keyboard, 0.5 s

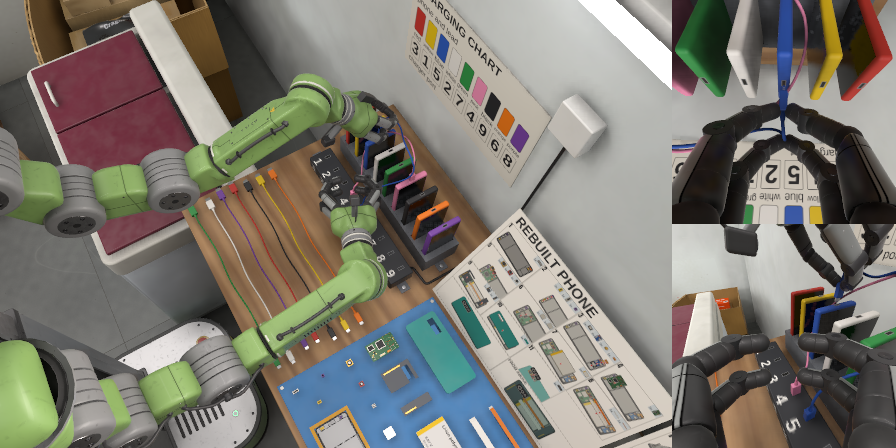R 9 1010 561, -10 24 97, 100 0 10, 23, tips 18 -19 131, 18 20 131, -18 20 131, -18 -20 131. L 89 959 679, 59 73 34, -50 1 87, 2, tips 18 8 146, 18 -10 146, -18 -5 147, -18 6 148. Base. Camera 1172, -1 91 42, 100 2 0

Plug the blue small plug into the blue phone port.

R> x1 L> a1 f8 i1 l2 x2
